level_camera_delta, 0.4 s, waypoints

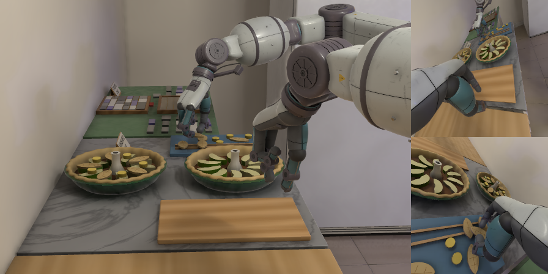R -34 472 1490, 0 100 1, -60 1 -80, 10, tips 25 35 133, 27 76 136, 9 55 83. L 132 367 909, 0 100 0, 54 0 -84, 14, tips 21 -34 153, 23 -83 155, 8 -54 93. Camera 513, 0 30 95, 100 0 0

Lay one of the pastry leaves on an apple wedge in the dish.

R571484410499452499490t500503499i501497499m500500500 L500500500500500500501t500500500i500500500m500500500
